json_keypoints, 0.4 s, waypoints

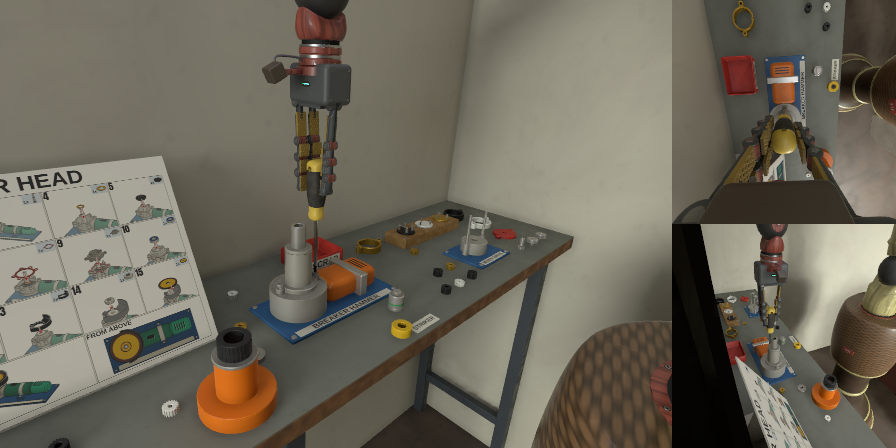R 587 -150 232, 0 0 -100, -96 28 0, 31. Camera 212 401 411, 49 -80 -36, -85 -53 3
{"arm": {"points": [586.4, -149.9, 351.6, 611.1, -156.8, 231.6, 562.2, -142.4, 231.6]}}

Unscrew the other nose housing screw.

{"arm": {"points": [588.0, -148.7, 349.1, 604.1, -134.4, 229.2, 572.9, -162.2, 229.0]}}
